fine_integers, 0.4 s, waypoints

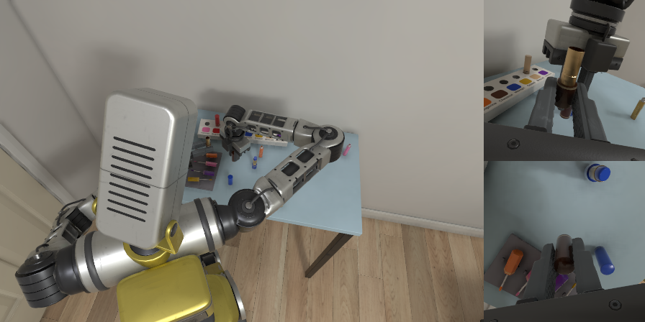R 368 -310 85, 0 0 -100, -94 -34 0, 18. L 393 -223 149, -2 -100 0, -100 2 0, 18. Base. Camera -216 -89 999, 50 -22 -84, -35 -94 3
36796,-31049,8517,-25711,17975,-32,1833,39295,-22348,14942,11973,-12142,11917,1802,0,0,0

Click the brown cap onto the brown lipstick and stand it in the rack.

38231,-26168,19785,-27223,15703,67,0,39303,-22329,14923,11975,-12129,11918,0,4,-6,-4
